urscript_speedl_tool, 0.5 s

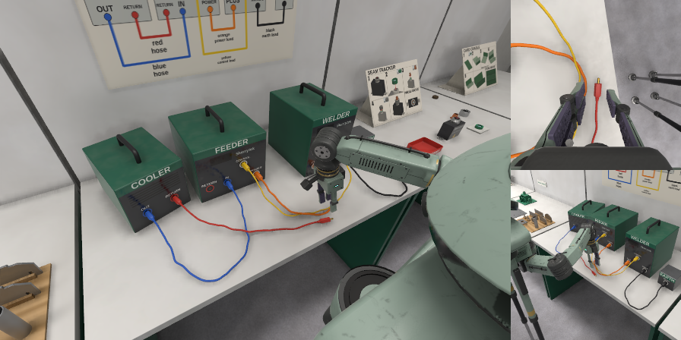R 241 607 574, 22 97 7, 31 0 -95, 36. Base. Camera 1552, 0 63 77, 100 0 0

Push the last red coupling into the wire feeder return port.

speedl(in_tool([-0.027, 0.010, 0.039, -0.03, 0.01, 0.09]), a=5)
rq_move(178)
set_base([0.000, 0.000, 0.000])
